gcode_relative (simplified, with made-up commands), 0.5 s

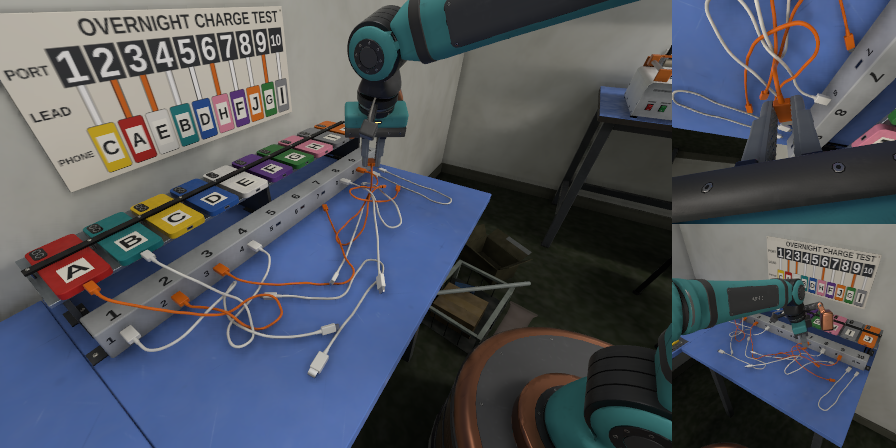R 482 -361 138, 1 -29 -96, 100 3 0, 15. Camera 526 227 403, 4 -80 -59, -100 -4 -2

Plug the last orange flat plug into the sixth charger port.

G91 G1 X44.0 Y25.3 Z-15.8 A-0.9 B0.8 C24.7 S0.0
